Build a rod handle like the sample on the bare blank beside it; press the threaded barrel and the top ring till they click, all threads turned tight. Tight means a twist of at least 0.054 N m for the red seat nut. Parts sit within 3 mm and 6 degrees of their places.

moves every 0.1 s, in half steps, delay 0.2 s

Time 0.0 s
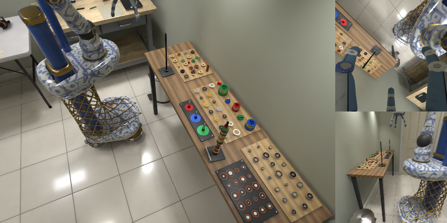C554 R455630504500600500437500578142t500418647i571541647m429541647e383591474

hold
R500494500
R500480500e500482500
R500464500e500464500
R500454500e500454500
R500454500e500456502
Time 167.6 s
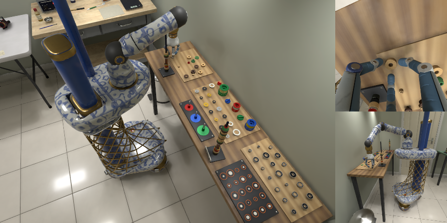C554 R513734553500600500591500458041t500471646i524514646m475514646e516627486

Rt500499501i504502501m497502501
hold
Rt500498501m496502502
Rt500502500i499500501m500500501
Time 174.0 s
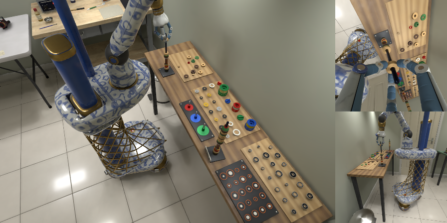C554 R501676517524596488587473459025t500483644i519511647m481512647e487578451

R496568500493500483500t500505498i485493493m515494493e526526563
R497572501496500491500e534532556
R497564501i484494493m517494493e531532544
R497550501e524526528
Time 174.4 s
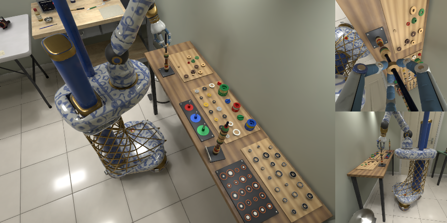C554 R500688517537591482582459461025t500483644i520511647m480510646e488580464

R497534501m516495493e516518517
R498516499
R498504499
Rt500504499
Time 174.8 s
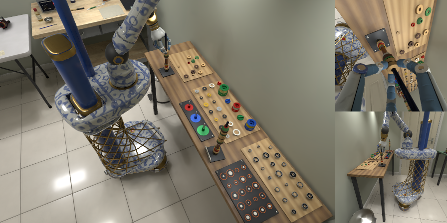C554 R500697517538591482582458461025t500484644i519512647m481512647e493585471

hold
Rt500503499i488495495m512494495
Rt500501499i496498498m504498498
Rt500499500i501500500m499500500
Rt500498500i501500500m499501500
Rt500498500i501501500m499501500
Rt500497500i501501500m498501500
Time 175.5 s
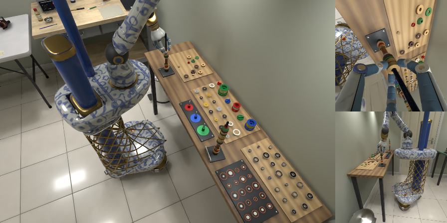C554 R500698517538591482582458461027t500483644i521513647m480513647e493585471

R500500500t500494501i504502500m495502500
Rt500490501i506503499m494503499
Rt500491501i504502499m495502499
Rt500493502m497501500
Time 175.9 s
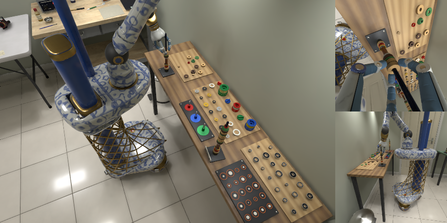C554 R500698517538591482582458461034t500479645i523514647m477514647e493585471

R497500501t500496501
R488498505
R477494513
R469490529
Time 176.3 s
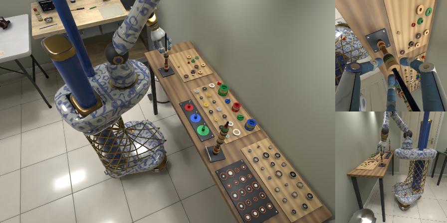C554 R500698517538591482582458461046t500469647i527516646m473516647e493585471

R472490544501500503500
R496492563503502506500e516526529
R524498576506502510500e532538526
R555512567508502515500e545544510
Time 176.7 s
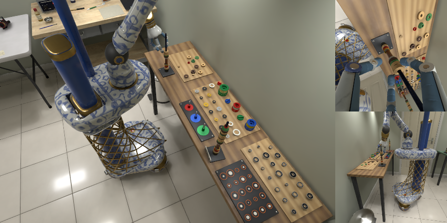C554 R494696523537591482582459461047t500469646i527516646m472516647e492586476

R578526545509500518500e553544489
R590536504510500519500e557538460
R589542468512500520500e555530434
R581542441512498520500e548524417
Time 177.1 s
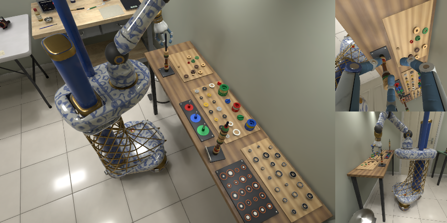C554 R502697535529594485585467459047t500469646i527516646m472516647e501595478

R573540425511498517500e541522409
R568538418510498516500e533522407
R562536415508498515500e528526408
R556536419508500515500e523530413
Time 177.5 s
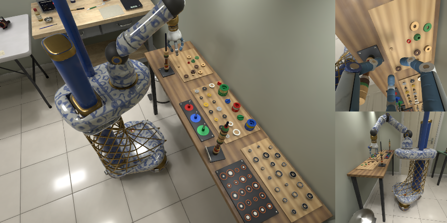C554 R521707526514599493589485457047t500469646i527516646m472516647e511601462

R551536425507500513500e520534423
R539540439504500509500
R523542451502500505500
R512538468501500503500
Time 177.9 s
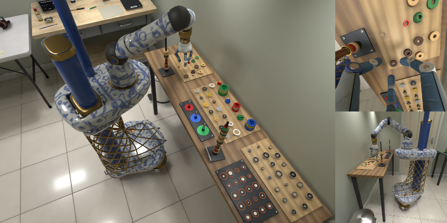C554 R533715509503600499590497457047t500469646i527516646m472516647e517607444

R504530479
R501522489
R501512494
hold
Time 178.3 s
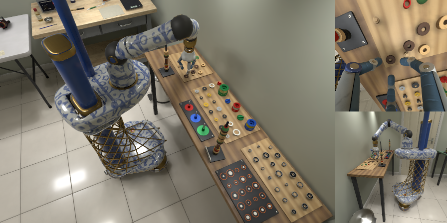C554 R536723501499600500591501458047t500469646i527516646m472516647e519612439

hold
R498500499
hold
R500502500t500502500i498499500m503498500
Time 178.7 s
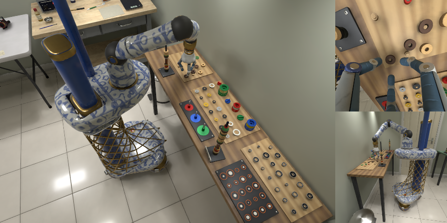C554 R536725500500600500591500458047t500469646i527516646m472516647e519612439

R498516499m503498499
R498532499t500505498i493496498m508495497
R498540499t500499500i501500500m501499500e513526505
R499538497t500503499i496498499m504497499e513528505
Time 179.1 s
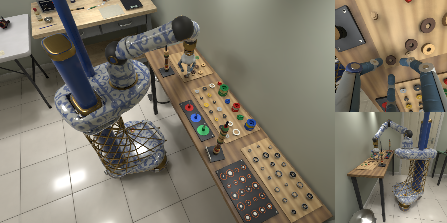C554 R536727500500600500591500457043t500470646i525515646m475515646e519613439

R501530498t500500501i501500501m498501501
R500520500t500501500i497498500m502499500
R499510502t500505499i493496498m508496498
Rt500500501i501501501m498501501
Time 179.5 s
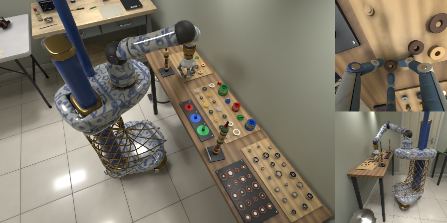C554 R536735500500600500591500458037t500472646i523513646m478513646e522618440

R500500500t500499501
hold
Rt500502500i498499500m502499500
Rt500508500i492495500m508495500
